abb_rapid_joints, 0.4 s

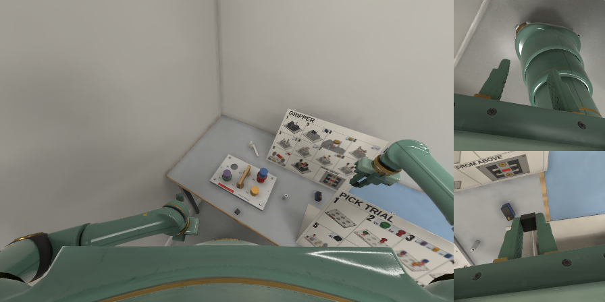R joints 7 56 -7 84 90 -103 61, 362 -524 172, 1 1 -100, -49 -87 -1, 19. L joints 17 40 -73 119 58 -103 102, 201 153 86, 0 0 -100, -7 -100 0, 54. Torso joints 511. Base. Head 0 53. Camera 96 1 738, 60 0 -80, 0 -100 0
T_ROB_R: MoveAbsJ [6.8,56.1,-7.2,84.1,89.5,-103.5,61.1], vmax, fine, tool0;
T_ROB_R: g_MoveTo 19.4;
T_ROB_L: MoveAbsJ [17.2,39.9,-73.3,119.5,58.0,-103.1,101.6], vmax, fine, tool0;
T_ROB_L: g_MoveTo 53.6;
Set_torso [510.6];
Set_base [0.0,0.0,0.0];
Set_head [0.1,53.1];

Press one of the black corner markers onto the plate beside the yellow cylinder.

T_ROB_R: MoveAbsJ [10.0,55.0,-13.1,93.4,90.7,-108.4,74.6], vmax, fine, tool0;
T_ROB_R: g_MoveTo 9.5;
Set_base [0.0,-0.3,0.0];
Set_head [0.2,53.0];
